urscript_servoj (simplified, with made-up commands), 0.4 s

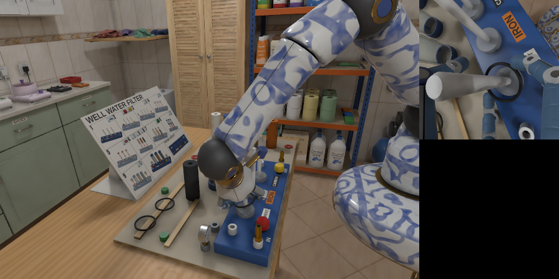R joints -42 44 -6 98 -32 69 -60, 452 125 902, 1 -68 -73, -44 66 -61, 63, tips 0 -38 147, 35 19 147, -35 19 147. Torso joints 542. Base. Camera 304 675 1308, 35 -84 -41, -93 -37 -4
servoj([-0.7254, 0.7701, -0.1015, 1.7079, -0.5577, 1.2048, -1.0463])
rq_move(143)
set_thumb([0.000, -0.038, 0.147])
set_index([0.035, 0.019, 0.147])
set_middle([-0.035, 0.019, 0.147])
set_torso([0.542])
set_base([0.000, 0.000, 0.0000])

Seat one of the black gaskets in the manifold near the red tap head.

servoj([-0.7258, 0.8052, -0.1008, 1.7147, -0.5628, 1.1691, -1.0220])
rq_move(169)
set_index([0.029, 0.018, 0.146])
set_middle([-0.028, 0.019, 0.146])
set_base([0.000, 0.000, 0.0001])
